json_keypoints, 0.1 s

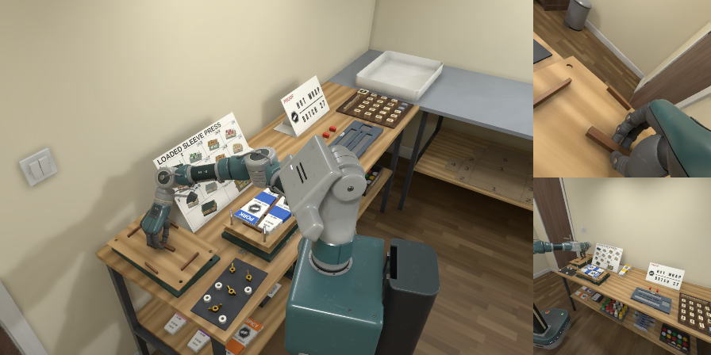R 609 -296 75, 0 0 -100, 23 97 0, 7, tips 16 36 123, 23 59 125, 6 58 124, -10 42 57, -22 41 51. Base. Camera 42 509 1062, 20 -76 -61, -97 -25 0
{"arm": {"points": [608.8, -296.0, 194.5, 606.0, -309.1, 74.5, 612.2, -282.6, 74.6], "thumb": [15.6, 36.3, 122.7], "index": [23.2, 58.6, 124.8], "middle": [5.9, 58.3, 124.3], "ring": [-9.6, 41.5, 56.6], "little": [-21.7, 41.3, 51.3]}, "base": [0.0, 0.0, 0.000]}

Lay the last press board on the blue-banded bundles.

{"arm": {"points": [599.9, -269.0, 216.7, 599.4, -278.7, 96.7, 600.7, -258.7, 96.8], "thumb": [16.6, 50.5, 117.5], "index": [22.2, 49.6, 121.8], "middle": [5.9, 50.3, 121.3], "ring": [-10.6, 42.5, 55.7], "little": [-21.4, 41.3, 51.1]}, "base": [-0.1, 0.1, -0.001]}
